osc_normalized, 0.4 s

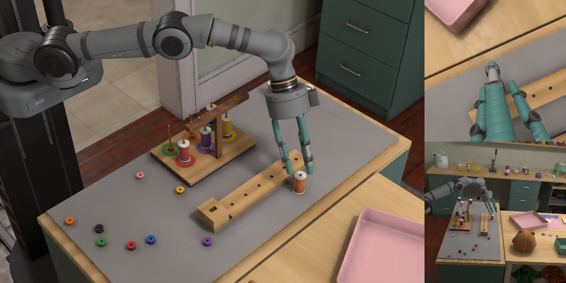R 725 360 102, 45 -10 -89, 28 -93 24, 46. Camera 1376 -484 1136, -56 48 -67, 66 75 -2

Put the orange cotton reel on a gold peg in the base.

[0.033, 0.003, -0.030, 0.005, 0.001, 0.010, 0.28]
